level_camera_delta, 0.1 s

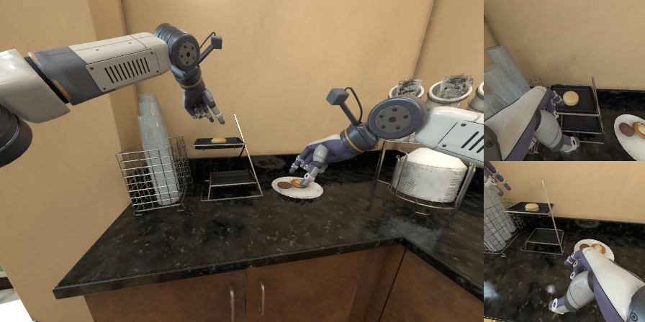R 150 161 399, -56 83 1, 2 0 100, 53, tips 15 0 125, 15 93 126, 6 43 74, -10 40 66, -21 39 59. L -87 24 547, 48 83 30, 52 1 -85, 48, tips 15 -3 125, 15 -90 126, 6 -44 74, -10 -40 66, -21 -39 59. Base. Head 14 17. Camera 1231, 0 29 96, 100 0 0

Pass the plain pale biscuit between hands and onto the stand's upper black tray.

R500500500500500500499t500500500i500500500m500500500r500501499l500500500 L500500498500500500501t500500500i500500500m500500500r500499499l500500500
